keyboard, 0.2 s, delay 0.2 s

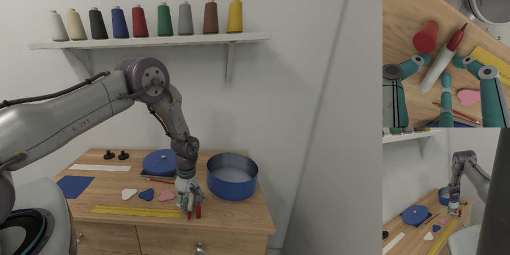R -28 475 451, -1 100 -1, -100 -1 9, 30, tips 0 -30 124, 15 9 123, -15 9 123. Camera 494, -1 39 92, 100 3 0

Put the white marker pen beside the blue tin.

> d3 f3 s4 q1 z8
